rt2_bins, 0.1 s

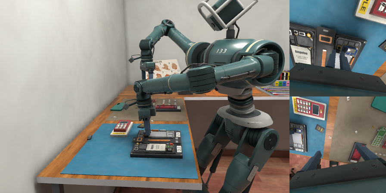R 363 -263 210, 1 0 -100, 0 -100 0, 110. L 460 10 38, -8 4 -100, -44 -90 0, 14. Base. Camera 756 898 429, -30 -92 -23, -95 32 -4

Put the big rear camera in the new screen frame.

0 128 128 128 128 128 128 0 131 131 132 126 127 128 223 128 128 128
